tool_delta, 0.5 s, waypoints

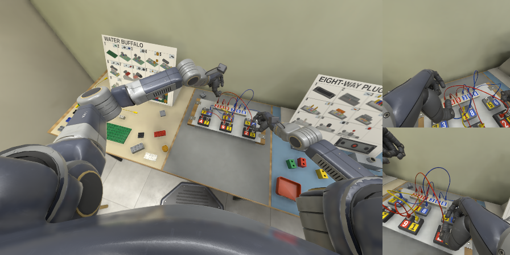R 302 568 340, -46 87 20, 32 -5 95, 5, tips 18 33 105, 19 62 108, 6 44 68, -10 42 61, -22 40 53. L 144 464 465, 52 85 -11, -30 6 -95, 18, tips 17 -24 106, 17 -70 107, 6 -43 74, -10 -40 66, -21 -39 60. Base. Camera 670, 0 87 49, 100 0 0

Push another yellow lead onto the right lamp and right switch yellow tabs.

R531499428500500500524t498483502i497516500m500499507r500498505l501499506 L500500500500500500501t500500500i500500500m500500501r500500499l501500500 B500500500
